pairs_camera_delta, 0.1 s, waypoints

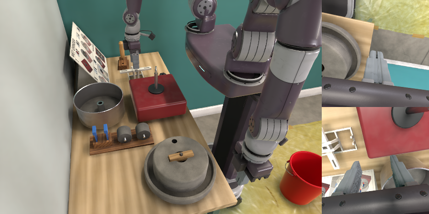R -127 -215 1082, -1 76 65, 27 62 -73, 58. L 233 207 637, 0 74 67, 26 65 -72, 1. Base. Camera 1499, 0 -75 -66

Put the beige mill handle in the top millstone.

R: position x=-22 y=-52 z=+58 rotation rx=+0.8 ry=+0.2 rz=+0.0 | L: rotation rx=-0.2 ry=+0.0 rz=-0.4 grip=+4 | base forward=+0 left=+0 turn_left=+0.0
